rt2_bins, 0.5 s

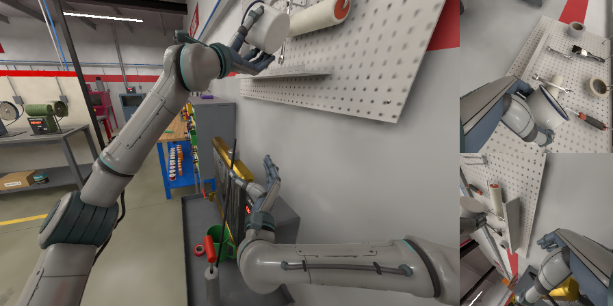R 546 36 613, 70 62 37, 60 -78 17, 93, tips 16 -10 122, 22 103 119, 4 105 123, -13 105 120, -28 102 98. L 623 33 934, 33 -62 71, -83 16 53, 74, tips 17 -2 123, 21 -92 122, 3 -91 123, -12 -89 119, -28 -92 103. Head 11 23. Camera 141 18 821, 90 18 -39, 19 -98 0

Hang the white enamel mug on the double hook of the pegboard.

0 128 128 128 128 128 128 0 128 128 128 128 128 128 128 128 128 128 128 128 128 128 128 84 78 160 79 166 83 92 128 128 128 128 128 128 128 128 128 128 128 128 128 128 128 128 128
